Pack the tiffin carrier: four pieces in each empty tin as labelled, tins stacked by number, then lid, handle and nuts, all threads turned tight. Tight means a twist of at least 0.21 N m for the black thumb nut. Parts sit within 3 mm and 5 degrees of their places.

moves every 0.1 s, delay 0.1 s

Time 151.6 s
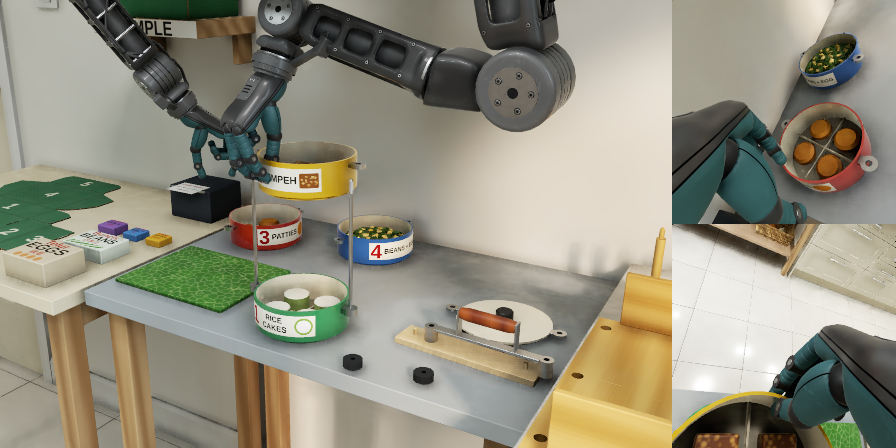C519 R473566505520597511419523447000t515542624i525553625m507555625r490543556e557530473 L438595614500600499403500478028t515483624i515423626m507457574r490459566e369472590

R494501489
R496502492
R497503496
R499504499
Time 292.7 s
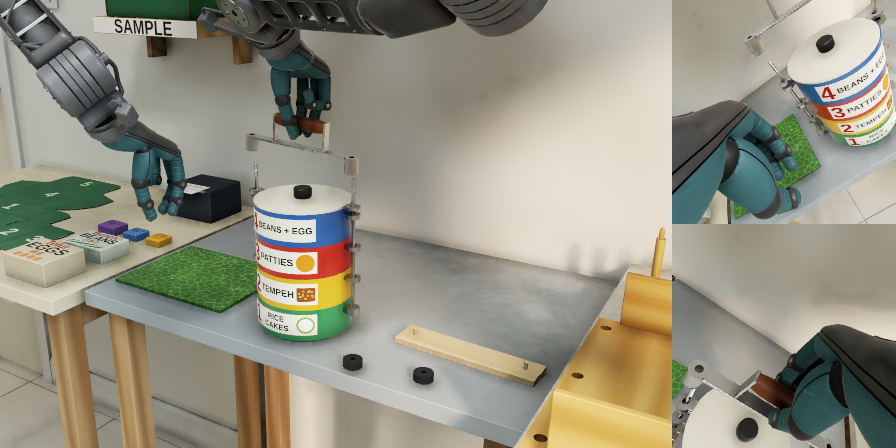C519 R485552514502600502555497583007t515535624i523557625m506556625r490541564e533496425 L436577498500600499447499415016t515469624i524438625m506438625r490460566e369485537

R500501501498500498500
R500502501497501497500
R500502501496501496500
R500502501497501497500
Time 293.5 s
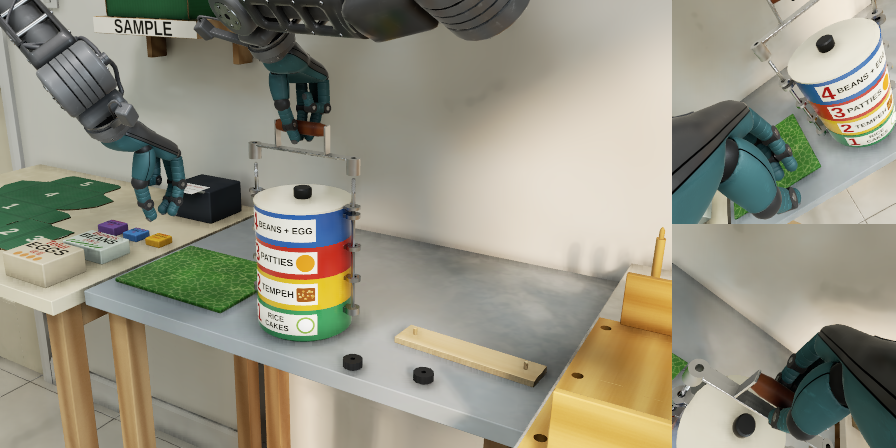C519 R485554514508600496556499583007t515535624i523557625m506556625r490541564e529497427 L436577498500600499447499415016t515469624i524438625m506438625r490460566e369485537

R500504500
R500505500
R500505500
R500505500
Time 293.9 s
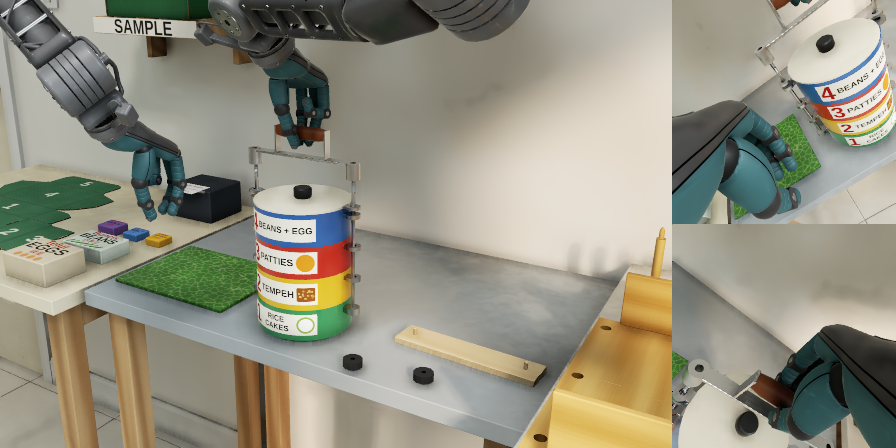C519 R485556514507600496556499583007t515535624i523557625m506556625r490541564e529498428 L436577498500600499447499415016t515469624i524438625m506438625r490460566e369485537

R500505500
hold
hold
hold
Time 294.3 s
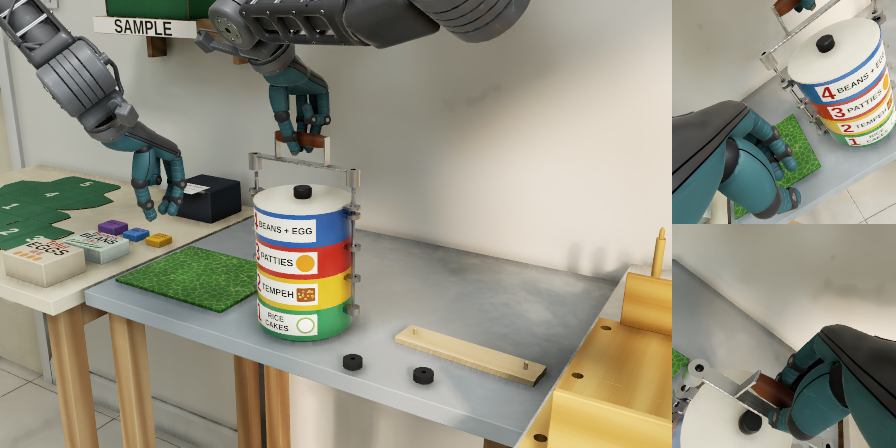C519 R485558514507600496556499583007t515535624i523557625m506556625r490541564e529498428 L436577498500600499447499415016t515469624i524438625m506438625r490460566e369485537

R500505501
R500511501
R500514500
R500514500
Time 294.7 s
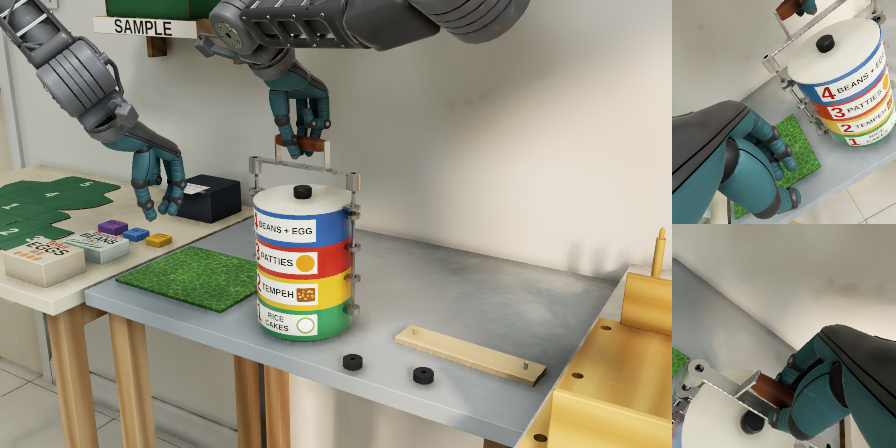C519 R485560514507600496556499583007t515535624i523557625m506556625r490541564e529498429 L436577498500600499447499415016t515469624i524438625m506438625r490460566e369485537

R500514500499500500500
R500512500
R500508499
hold
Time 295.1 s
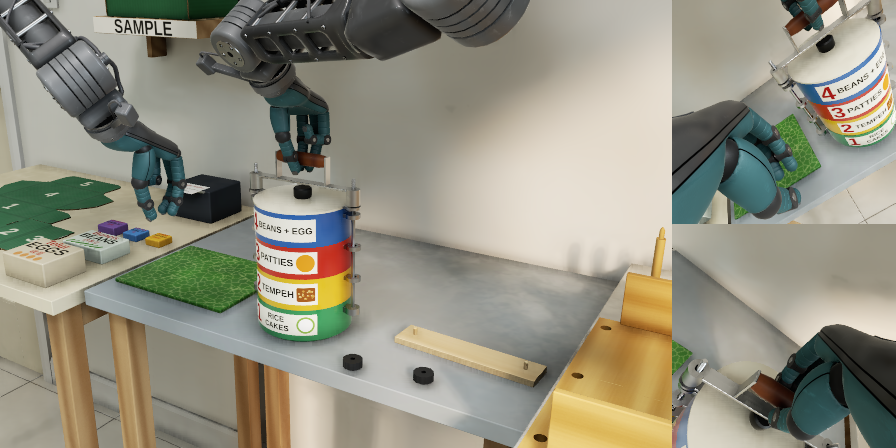C519 R485566514508600496556499583007t515535624i523557625m506556625r490541564e529499430 L436577498500600499447499415016t515469624i524438625m506438625r490460566e369485537

Rt500499500i500503500m500503500r500500502
hold
R500500500t500494500i500507500m500508500
Rt500487500i500514500m500514500
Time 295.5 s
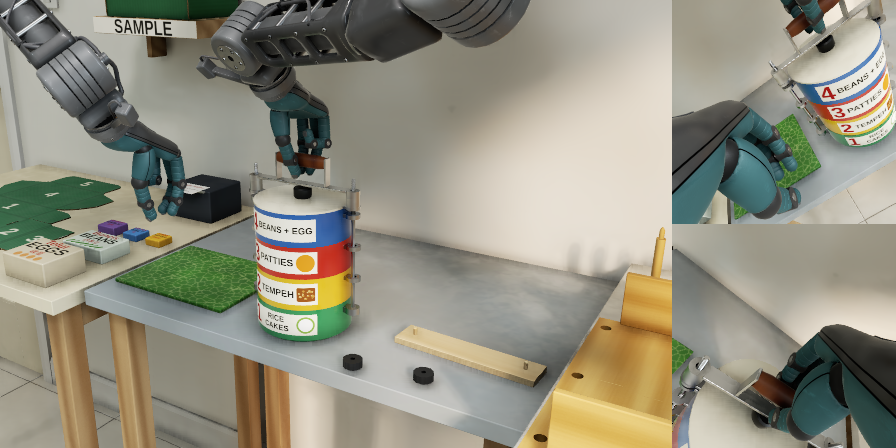C519 R485566514507600496556499583008t515535624i523558625m506558625r490541566e529499430 L436577498500600499447499415016t515469624i524438625m506438625r490460566e369485537

hold
hold
hold
hold
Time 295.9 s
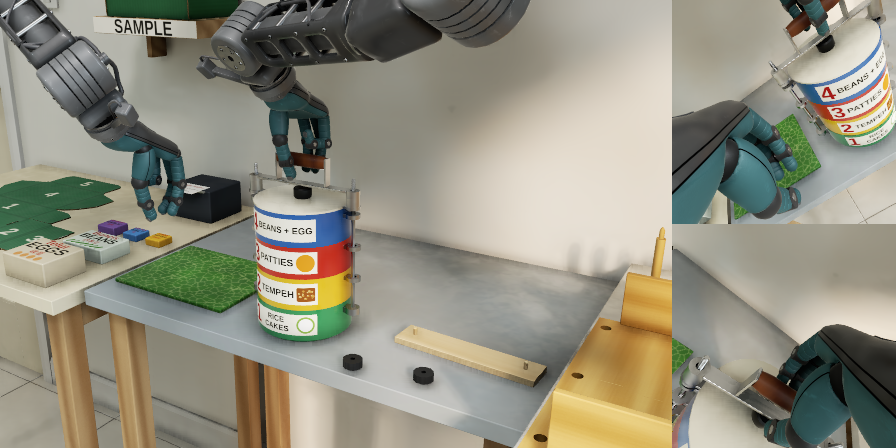C519 R485567514507600496556499583034t515523624i523572625m506571625r490541566e529499430 L436577498500600499447499415016t515469624i524438625m506438625r490460566e369485537

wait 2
R500499500
R500498500
R500495500
R500485500
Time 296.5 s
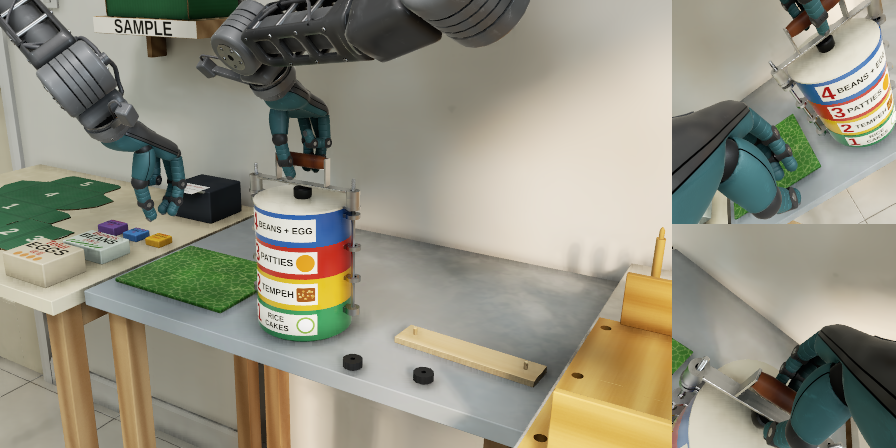C519 R485566514507600496556499583035t515522624i523572625m506572625r490541566e529499430 L436577498500600499447499415016t515469624i524438625m506438625r490460566e369485537

R501475497500501500500e502496494
R505472482501510501500
R512476466502519502500
R517491453502523503500
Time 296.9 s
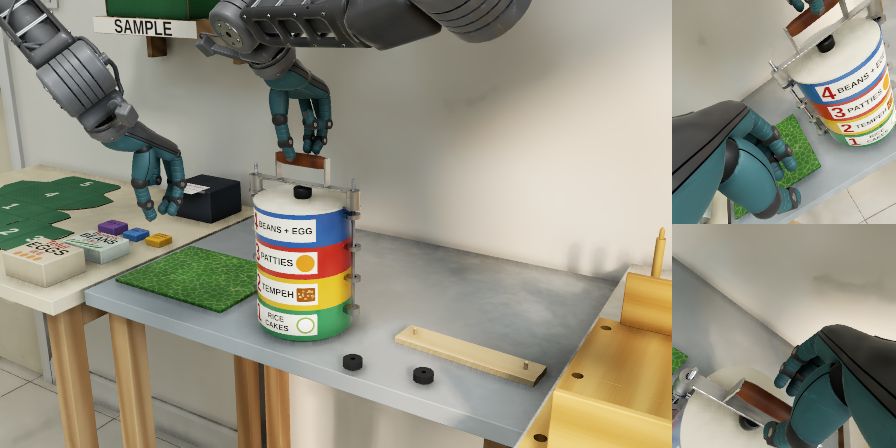C519 R486558512507600496560499580035t515522624i523572625m506572625r490541566e530497427 L436577498500600499447499415016t515469624i524438625m506438625r490460566e369485537

R521507449503522503500
R523523451503519502500
R521534456502516502500
R519543464501511501500e516495496
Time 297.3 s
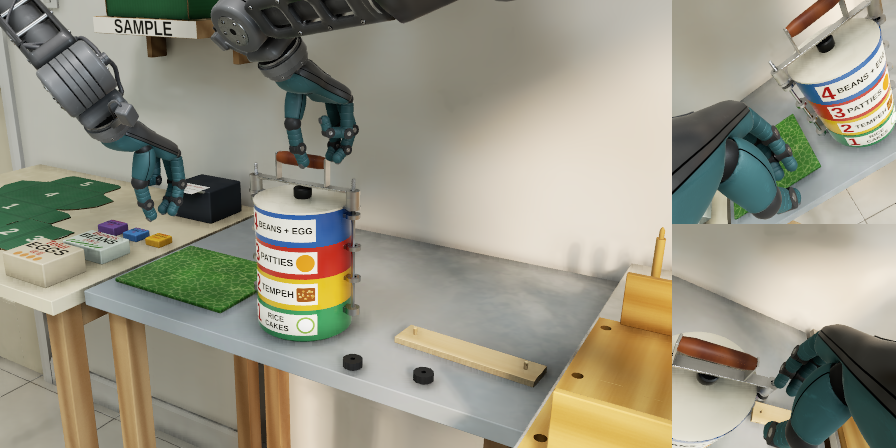C519 R494559492501600498582500558035t515522624i523572625m506572625r490541566e535487416 L436577498500600499447499415016t515469624i524438625m506438625r490460566e369485537

R518548470500507501500e513502502
R517552476500504500500e509507506
R514554481
R511556486500500500500
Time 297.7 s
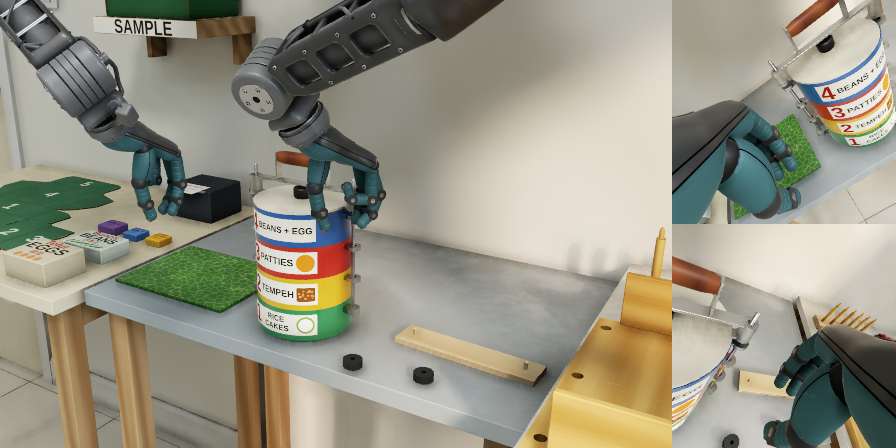C519 R502578478500600499588500547035t515522624i523572625m506572625r490541566e541487416 L436577498500600499447499415016t515469624i524438625m506438625r490460566e369485537

R510557490
R508556494
R505552496
R503541498
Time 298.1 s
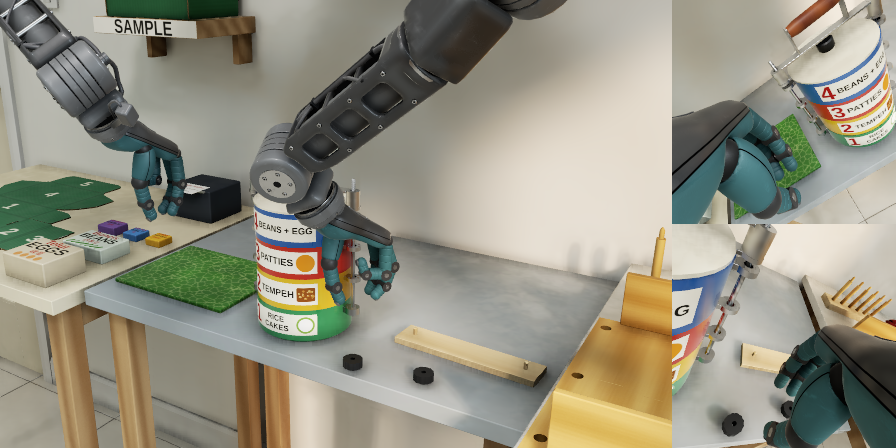C519 R506602473500600500588500547035t515522624i523572625m506572625r490541566e538494422 L436577498500600499447499415016t515469624i524438625m506438625r490460566e369485537

R501529499
R500515499
R500505500
hold
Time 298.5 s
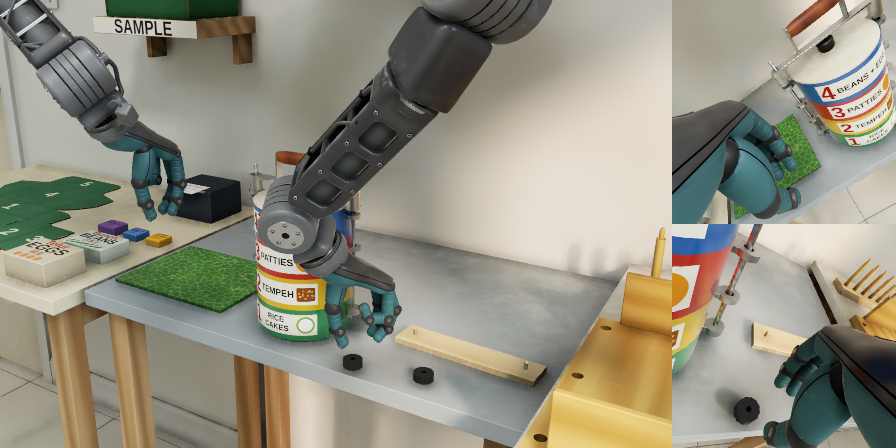C519 R507615473500600500588500547035t515522624i523572625m506572625r490541566e534499429 L436577498500600499447499415016t515469624i524438625m506438625r490460566e369485537

hold
R497505505
R494512510
R494519512
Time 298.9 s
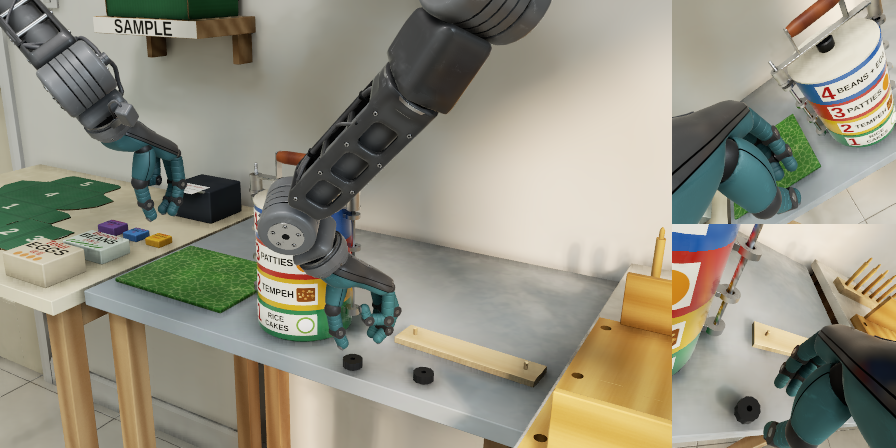C519 R506616473500600499588500547035t515522624i523572625m506572625r490541566e533500430 L436577498500600499447499415016t515469624i524438625m506438625r490460566e369485537

R496522508
R498520503
R499515501
R501508500
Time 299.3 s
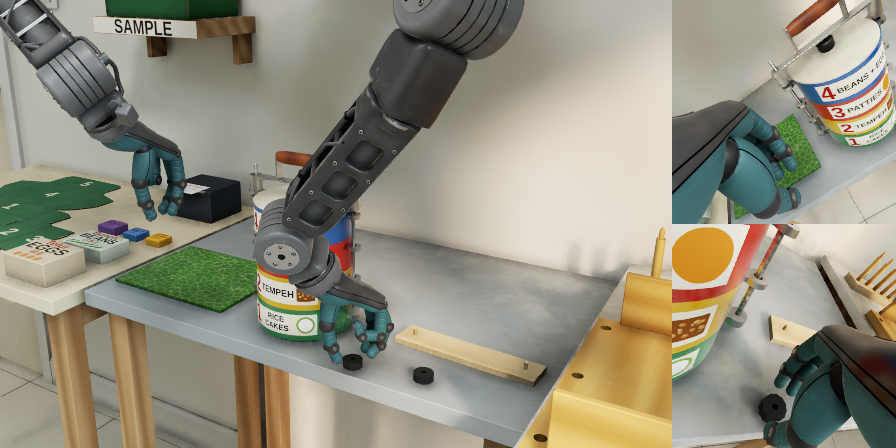C519 R504624477500600499588500547035t515522624i523572625m506572625r490541566e528504437 L436577498500600499447499415016t515469624i524438625m506438625r490460566e369485537

hold
hold
hold
Rt500505500i500495500m500495500
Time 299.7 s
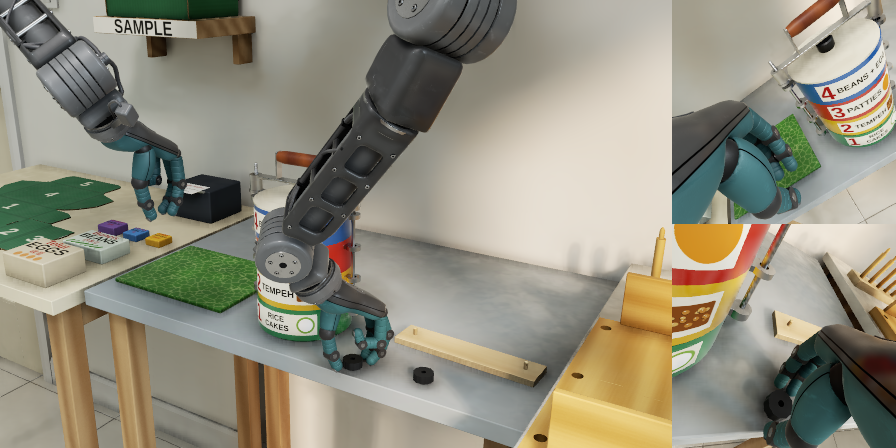C519 R505626477500600499588500547035t515522624i523572625m506572625r490541566e528505439 L436577498500600499447499415016t515469624i524438625m506438625r490460566e369485537

hold
Ri500495500m500495500
Rt500503500i500495500m500495500
Rt500503500i500495500m500495500
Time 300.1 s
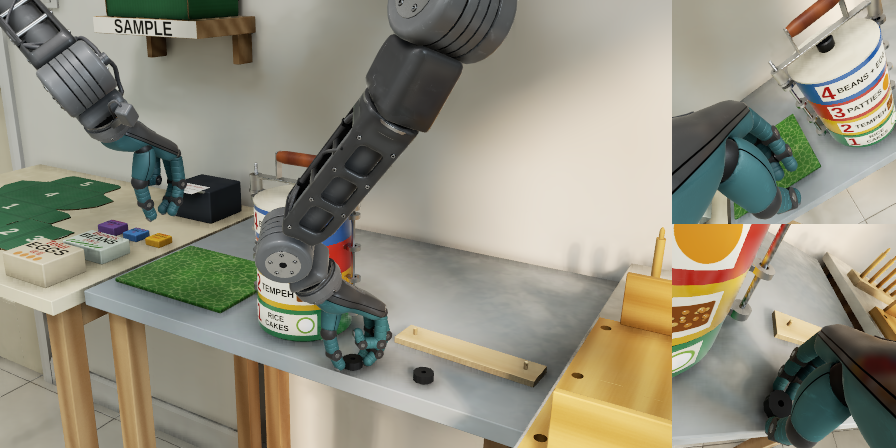C519 R505626477500600499588500547025t515526624i523567625m506566625r490541566e528505439 L436577498500600499447499415016t515469624i524438625m506438625r490460566e369485537

Rt500500501i500495500m500495500
Ri500499500m500499500
Rt501506498i500498499m500499499r500500498
R499499500t501508498r500500497
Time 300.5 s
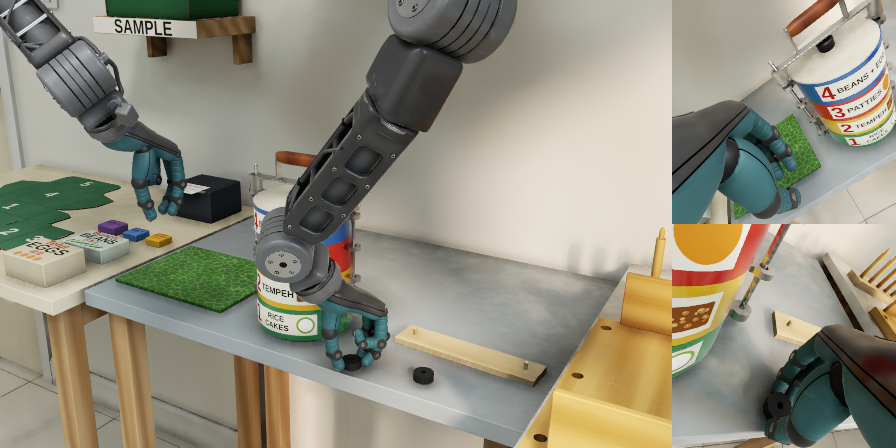C519 R505626477500600499588500547023t515525625i524564626m507563625r490541566e528505439 L436577498500600499447499415016t515469624i524438625m506438625r490460566e369485537

R498489499t501508498i500496499m500497499r500500497
R496476497m500496499r500500497
R490464491i499495499r500500497e511485475
R483457488r500500497
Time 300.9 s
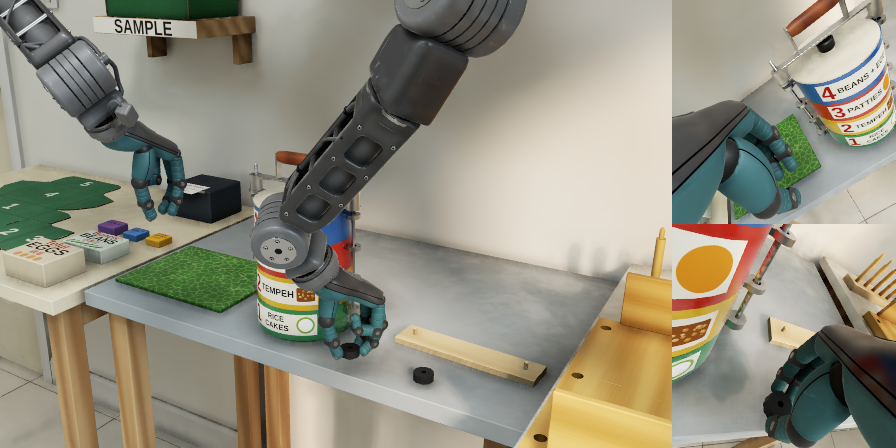C519 R503617475500600499588500547021t515527624i524564626m507563625r490541562e530501432 L436577498500600499447499415016t515469624i524438625m506438625r490460566e369485537

R477452489r500501498
R474450492
R474449499
R474449506500499500500
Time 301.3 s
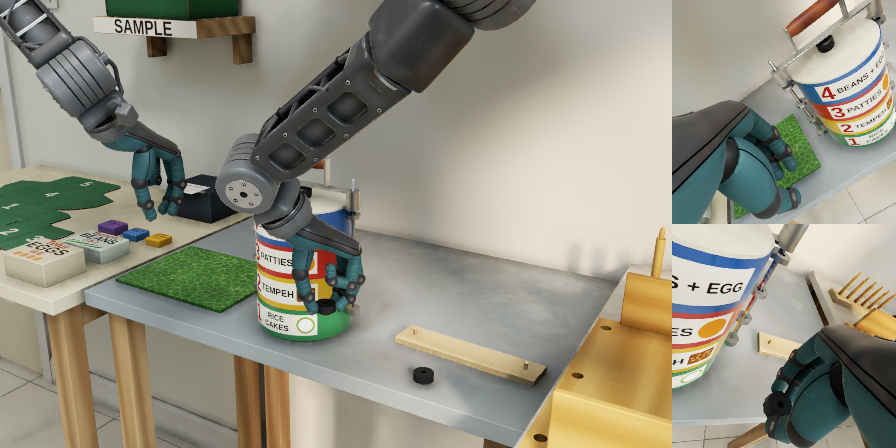C519 R494599472500600499588501547021t515527624i524564626m507563625r490542560e531495424 L436577498500600499447499415016t515469624i524438625m506438625r490460566e369485537

R474450513500497500500
R475452518500495500500
R477455524501494500500e493497498
R478457530501493500500
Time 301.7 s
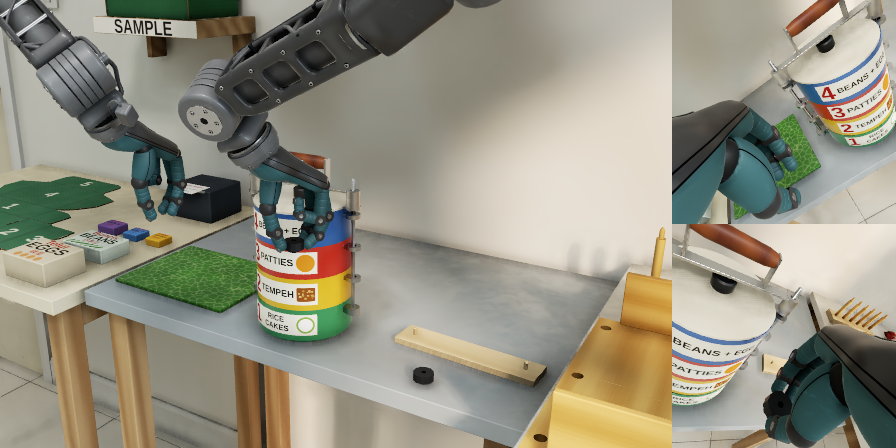C519 R484579478499600499586501552021t515527624i524564626m507563625r490542560e528489418 L436577498500600499447499415016t515469624i524438625m506438625r490460566e369485537

R479460535500493500500
R480462539500492500500
R482467543500492499500
R484471546500492500500
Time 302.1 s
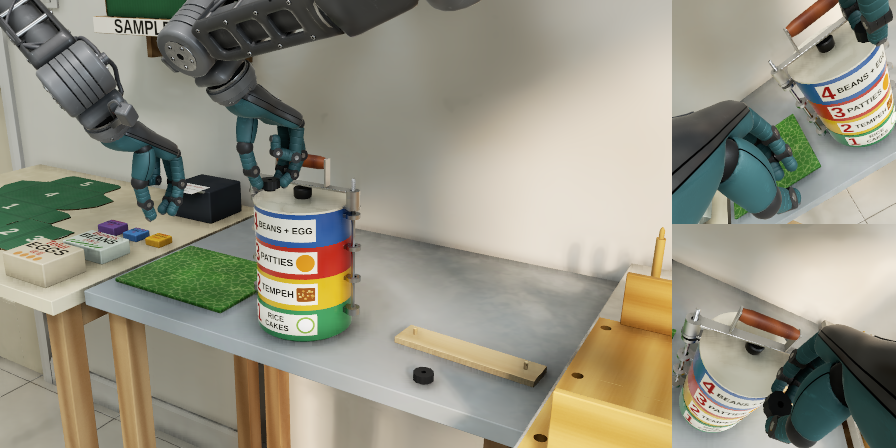C519 R475562493500600499579501561021t515527624i524564626m507563625r490542560e523490420 L436577498500600499447499415016t515469624i524438625m506438625r490460566e369485537

R485477550500491500500
R487483552501491500500
R488495551501491500500
R491505546500492500500
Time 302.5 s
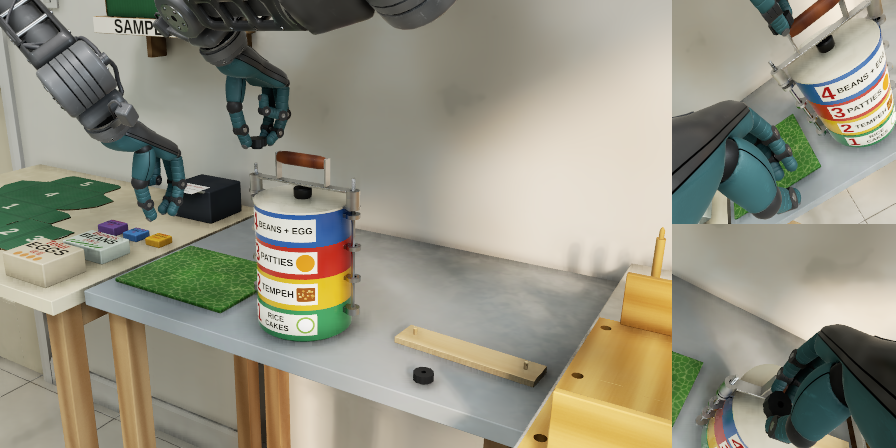C519 R469554514500600499571500570021t515527624i524564626m507563625r490542560e514494428 L436577498500600499447499415016t515469624i524438625m506438625r490460566e369485537

R495514532500494500500
R498518517e501510515
R499513505
hold
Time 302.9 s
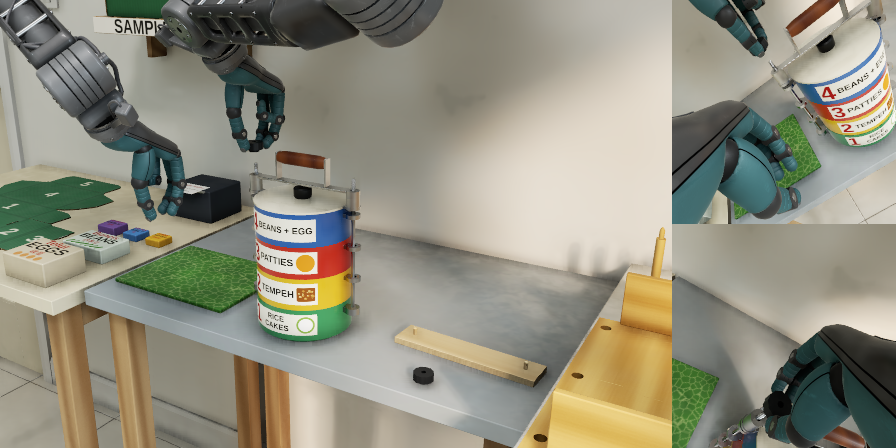C519 R467560525501600499566500575021t515527624i524564626m507563625r490542560e510500438 L436577498500600499447499415016t515469624i524438625m506438625r490460566e369485537

R500500500500499501500
hold
R501500500500500500500
R500501499
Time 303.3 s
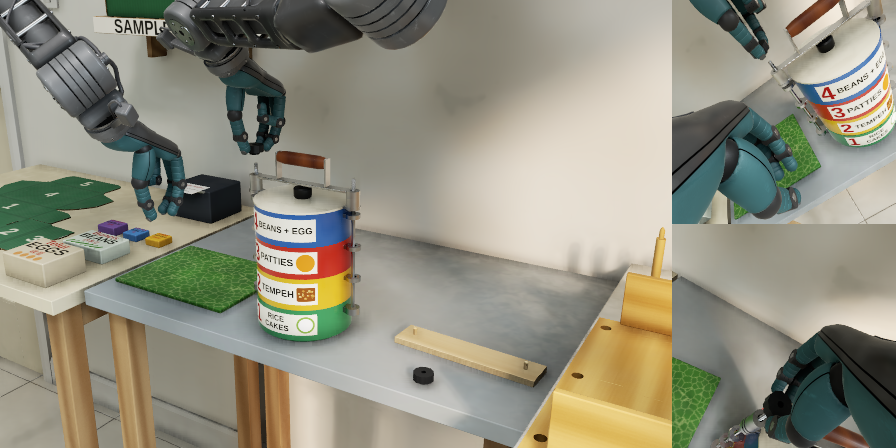C519 R468560525500600499566501575021t515527624i524564626m507563625r490542560e511500438 L436577498500600499447499415016t515469624i524438625m506438625r490460566e369485537

R500506499
R501510500
R501510500
R500507500
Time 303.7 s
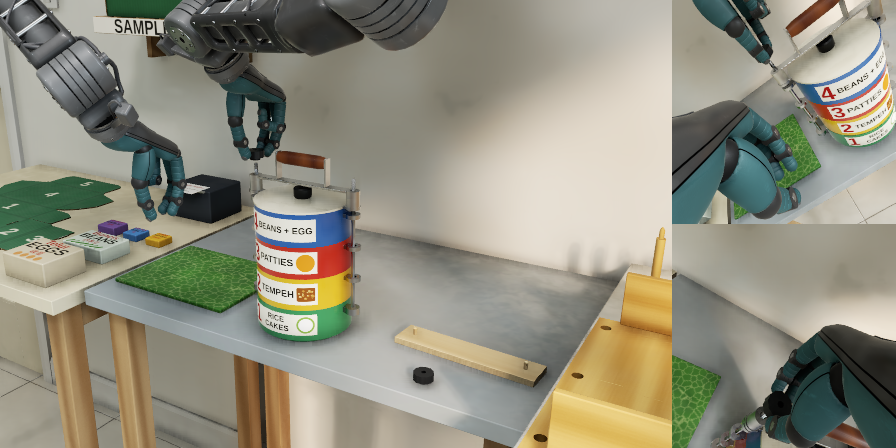C519 R468563525500600499566501575021t515527624i524564626m507563625r490542560e511501439 L436577498500600499447499415016t515469624i524438625m506438625r490460566e369485537

R500506500
R500506500
R500507500
R500506500
